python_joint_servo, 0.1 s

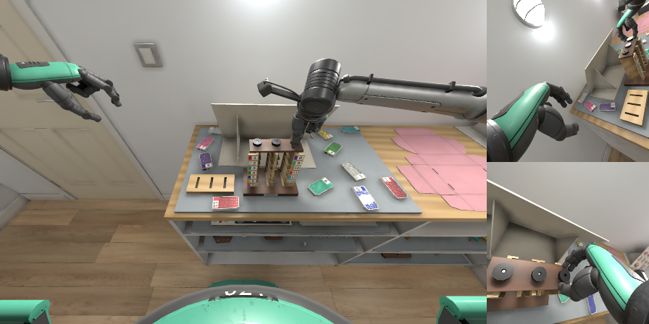R joints 100 50 -95 120 58 -91 95, 475 -156 232, 0 1 -100, 91 -42 0, 32, tips 15 23 124, 24 70 126, 6 70 125, -10 42 58, -22 41 52. L joints 97 94 -82 108 121 -51 -33, 466 342 336, 26 -22 -94, -71 61 -34, 42, tips 15 -18 125, 24 -76 126, 6 -76 125, -10 -40 66, -21 -39 60. Torso joints 335. Base. Head 0 45. Camera 100 0 541, 68 0 -74, 0 -100 0
right.servo_j([1.746, 0.869, -1.653, 2.090, 1.013, -1.590, 1.650])
right.gripper.move(0.032)
right.move_thumb(0.015, 0.023, 0.124)
right.move_index(0.024, 0.070, 0.126)
right.move_middle(0.006, 0.070, 0.125)
right.move_ring(-0.010, 0.042, 0.058)
right.move_little(-0.022, 0.041, 0.052)
left.servo_j([1.692, 1.633, -1.426, 1.891, 2.110, -0.893, -0.567])
left.gripper.move(0.042)
left.move_thumb(0.015, -0.018, 0.125)
left.move_index(0.024, -0.076, 0.126)
left.move_middle(0.006, -0.076, 0.125)
left.move_ring(-0.010, -0.040, 0.066)
left.move_little(-0.021, -0.039, 0.060)
torso.move(0.335)
base.move(0.000, 0.000, 0.000)
head.move(0.001, 0.785)

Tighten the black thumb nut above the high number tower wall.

right.gripper.move(0.033)
right.move_thumb(0.015, 0.022, 0.124)
right.move_index(0.024, 0.071, 0.126)
right.move_middle(0.006, 0.071, 0.125)
right.move_ring(-0.010, 0.041, 0.062)
right.move_little(-0.022, 0.041, 0.056)
left.move_middle(0.006, -0.075, 0.125)
left.move_little(-0.021, -0.040, 0.059)
